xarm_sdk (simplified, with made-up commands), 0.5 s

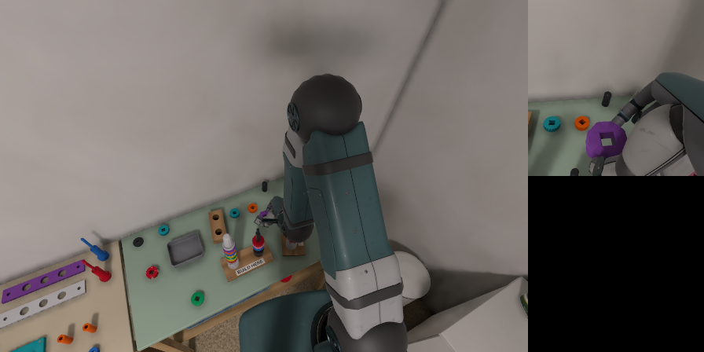R 449 103 267, 15 41 -90, 94 -34 0, 25, tips 15 19 124, 15 74 125, 6 45 62. Base. Camera 15 164 1033, 62 -8 -78, -12 -99 0
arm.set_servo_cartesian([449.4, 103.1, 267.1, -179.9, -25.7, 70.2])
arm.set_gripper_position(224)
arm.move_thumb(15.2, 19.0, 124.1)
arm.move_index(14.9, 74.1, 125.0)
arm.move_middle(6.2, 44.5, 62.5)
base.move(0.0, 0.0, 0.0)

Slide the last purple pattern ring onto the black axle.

arm.set_servo_cartesian([433.2, 132.2, 236.9, -179.9, -25.8, 74.2])
arm.set_gripper_position(89)
arm.move_thumb(15.6, 29.7, 122.8)
arm.move_index(16.0, 63.4, 123.2)
arm.move_middle(6.2, 44.5, 62.4)
base.move(-0.1, 0.0, 0.0)
